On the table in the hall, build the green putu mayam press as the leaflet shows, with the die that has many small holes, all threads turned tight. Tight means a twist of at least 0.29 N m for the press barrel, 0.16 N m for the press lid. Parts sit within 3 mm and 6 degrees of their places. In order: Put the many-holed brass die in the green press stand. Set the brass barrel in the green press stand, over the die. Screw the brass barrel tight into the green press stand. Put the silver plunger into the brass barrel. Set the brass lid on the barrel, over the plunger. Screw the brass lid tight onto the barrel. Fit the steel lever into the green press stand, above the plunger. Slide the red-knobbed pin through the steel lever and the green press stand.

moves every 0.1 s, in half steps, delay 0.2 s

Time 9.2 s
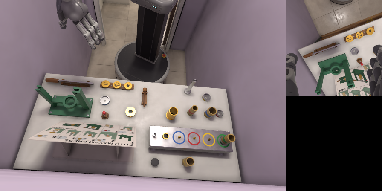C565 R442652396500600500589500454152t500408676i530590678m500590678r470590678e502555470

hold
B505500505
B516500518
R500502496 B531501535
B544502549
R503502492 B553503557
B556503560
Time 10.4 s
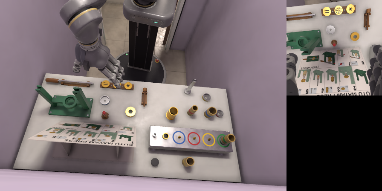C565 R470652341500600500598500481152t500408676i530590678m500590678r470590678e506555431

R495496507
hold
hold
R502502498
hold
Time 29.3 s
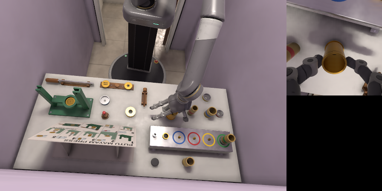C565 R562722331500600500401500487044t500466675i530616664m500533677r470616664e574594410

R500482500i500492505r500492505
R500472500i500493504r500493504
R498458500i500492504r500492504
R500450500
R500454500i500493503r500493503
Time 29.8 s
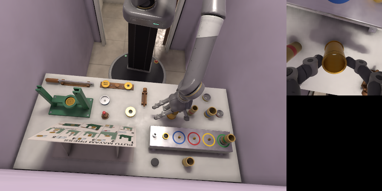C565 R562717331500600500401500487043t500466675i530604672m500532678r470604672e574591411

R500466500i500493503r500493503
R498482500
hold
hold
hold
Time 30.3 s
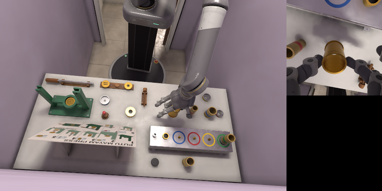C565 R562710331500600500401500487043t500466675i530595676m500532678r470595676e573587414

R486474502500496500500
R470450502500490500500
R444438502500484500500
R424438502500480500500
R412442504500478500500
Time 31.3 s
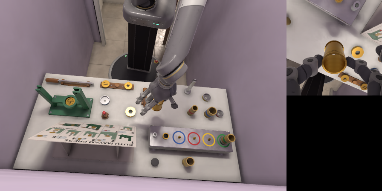C565 R530687332501600500409501458043t500466675i530595676m500532678r470595676e553570416

R406452505500474502500
R406454503500472500500
R404458505500472500500
R402458505500472502500
R404458505500472502500e455492496
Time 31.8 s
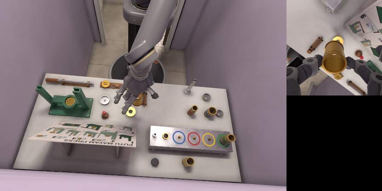C565 R504675334500600500424500435043t500466675i530595676m500532678r470595676e537563417

R404458505500472500500e455494492
R402462505502472500500
R400462506500472500500
R400464506500470500500
R400466506500470502500
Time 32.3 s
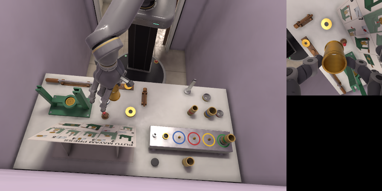C565 R477664335500600500444500417043t500466675i530595676m500532678r470595676e524561415

R398470506500470502500
R398472506500468500500
R398478506498466500500
R400484508498466500500
R404492507500466500500
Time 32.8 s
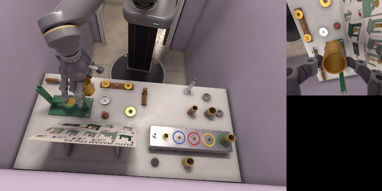C565 R449657336500600500472500404043t500466675i530595676m500532678r470595676e508564412

R410502508500464500500e447528481
R422518509500464500500
R435534509498464502500
R448554507498464502500
R461572507498466500500
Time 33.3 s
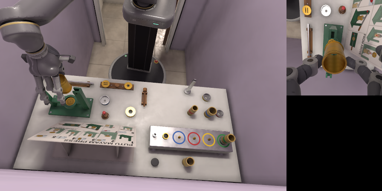C565 R427659338501600500503500400043t500466675i530595676m500532678r470595676e495570408

R477590507500468500500
R489598510500472502500
R501598506498476502500
R505594505498482500500
R506576503500488500500
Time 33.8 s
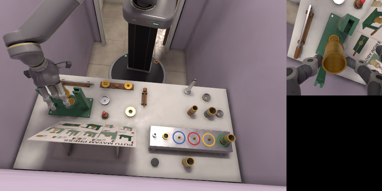C565 R419682341500600500533500405043t500466675i530595676m500532678r470595676e486577405

R504552501
R504524501
hold
hold
hold
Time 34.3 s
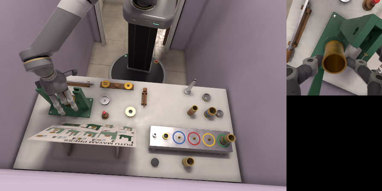C565 R420698341500600500540500408043t500466675i530595676m500532678r470595676e483583401

R500504500
R498512500
R498516500
R500512500
R502506500498512500500e509504493
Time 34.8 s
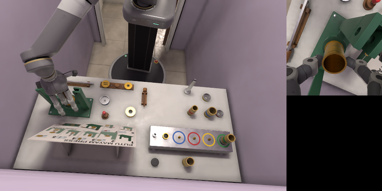C565 R420700341500600500540500408043t500466675i530595676m500532678r470595676e483583401

R498502500498530500500
R498502500500558500500
R498502500502584500500
R498502500500600500500
R500502500500608500500
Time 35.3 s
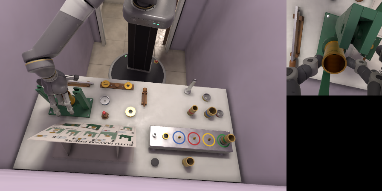C565 R420701341500600500508500400043t500466675i530595676m500532678r470595676e485585399

R500502500500604500500
R498502500500594500500e533524475
R498502500500568500500
R500500500500542502500
R498500500500520500500
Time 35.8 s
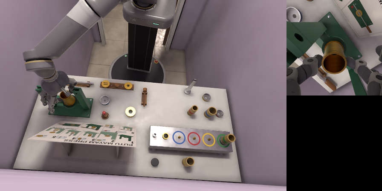C565 R420701341500600499422500437043t500465675i530595676m500532678r470595676e494590392

hold
hold
R498502500500500500500t500521494m500468489
R498502500500502500500t500507498m500488497
Rt500499500m500501500
Rt500498500m500502500
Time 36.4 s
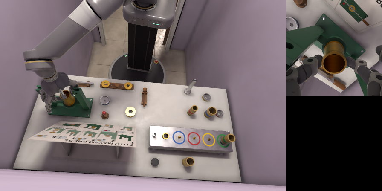C565 R420701341500600499416500445044t500465675i530595676m500532678r470595676e495591392

R500502502502486500500t500498500m500503500
R500502502502466500500t500497500m500504500
R502500500500438500500t500497500
R500498500500414500500i500507497m500503500r500507497
R502498500500400500500i500516491r500516491
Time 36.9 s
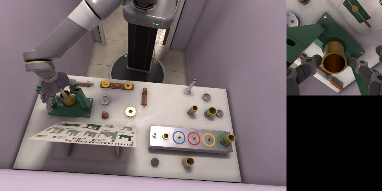C565 R420702341500600500427500431052t500461675i530595676m500536678r470595676e492589393

R500498498500394500500i500517491r500517491
R500500500500398500500i500516490r500516490
R500498500500408500500t500503500i500517487m500496500r500517487e478488515
R500500500500432500500t500504500
R500500498500460500500m500495500
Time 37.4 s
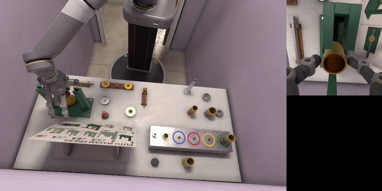C565 R420701341500600500513500401055t500460675i530614666m500538678r470614666e485585399

R500500500500494500500t500500501m500499500
R500498500500526500500t500507499i500498502m500489498r500498502
R502500500500560500500t500516496i500496504m500475493r500496504
R500500500500584500500t500525492i500493506m500463486r500493506
R500500502500600500500t500521494i500492506m500469489r500492506
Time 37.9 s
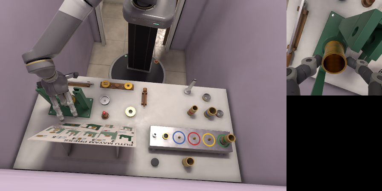C565 R420701341500600500524500403046t500464676i530623658m500533678r470623658e485585399

R500500502500606500500t500519495i500492506m500472491r500492506e533520475
R500500500500602500500t500516496i500492506m500477493r500492506
R500498500500594500500t500511498i500495503m500484496r500495503
R500498500500568500500t500504499i500501499m500494499r500501499
R500500500500538500500t500499500i500505496m500501500r500505496
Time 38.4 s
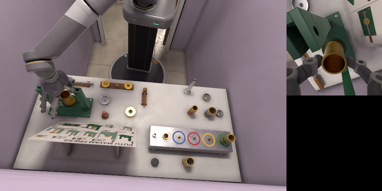C565 R420701341500600500442500418044t500465675i530614666m500532678r470614666e491589394

R500500500500506500500t500498500m500502500
R500500500500476500500t500497500i500503498m500503500r500503498
R500500500500442500500t500496500m500503500
R500500502500416500500e480486515
R500498502500400500500i500501500m500503500r500501500
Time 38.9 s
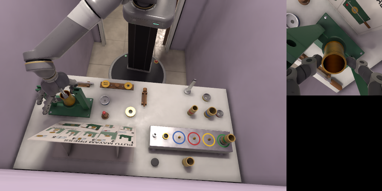C565 R420701341500600500423500436049t500462676i530616663m500535678r470616663e493590393

R500498500500394500500t500499500i500504497r500504497
R500500500500398500500i500506496r500506496
R500500500500406500500t500504500i500507494m500496500r500507494
R500500500500432500500t500505500m500495500r500505496
R500498500500462500500
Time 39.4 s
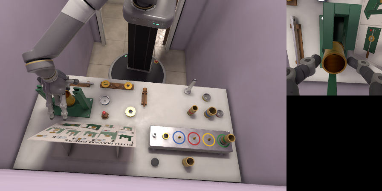C565 R420701341500600500504500400055t500460676i530620661m500538678r470620661e486585398

R500500500500494500500t500502500m500496500
R500500500500524500500t500510498i500495504m500483496r500497503
R500500500500558500500t500519495i500493506m500470490r500493506e522510483
R500500500500586500500t500521494i500493506m500468488r500491508
R500500500500600500500t500519495i500492506m500472491r500492507
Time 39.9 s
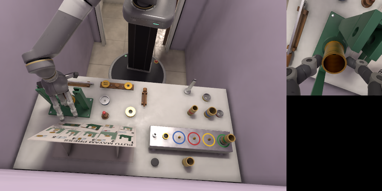C565 R421701341500600500530500405046t500464676i530624657m500533678r470625657e483584400

R500500502500606500500t500515496i500492506m500478493r500492506
R500498500500602500500t500512497i500492506m500481495r500492506
R500498500500594500500t500508498i500495503m500487497r500496503
R500498500500570500500t500503499i500501499m500495499r500504497
R500498500500540500500t500499500i500505496m500501500r500507495e516512488
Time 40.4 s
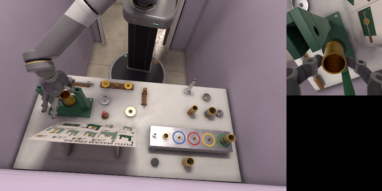C565 R420701341500600500436500424044t500465675i530611668m500532678r470609669e492589393

R500500500500506500500t500498500m500502500
R500500500500474500500t500497500m500503500
R500500500500440500500t500496500m500504500
R498500502500416500500
R500500502500400500500r500501499
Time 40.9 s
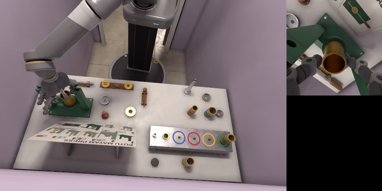C565 R421701341500600500423500436049t500462676i530615665m500535678r470615665e494590392

R500498500500394500500i500505496r500505496
R500498500500398500500i500507495m500501500r500506495
R500498500500408500500t500504500i500509493m500496500r500509492e480490515
R500500500500432500500m500495500
R500500500500458500500t500505500m500495500
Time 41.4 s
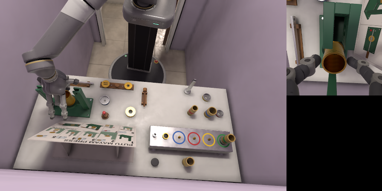C565 R420701341500600500505500400055t500459676i530619662m500538678r470618663e485585399

R500500500500480500500t500501500m500498500
Rt500509498i500497503m500485496r500502498
Rt500517495i500493506m500471490r500498501
Rt500522494m500465487r500494505
R500498502500504500500t500518495i500492506m500471490r500493505
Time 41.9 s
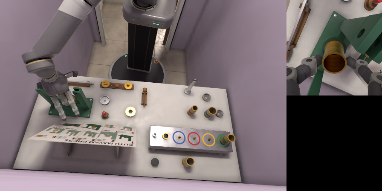C565 R420701341500600500541500409048t500463675i530624657m500534678r470621661e483584400

R500498502500514500500i500492506m500472491r500494504
R500498500500530500500t500516496i500492506m500475492r500495503
R500498500500558500500t500515496i500492505m500477493r500493505
R500498500500584500500t500514497i500492505m500478494r500492505
R500498502500600500500t500513497i500492505m500479494r500494504
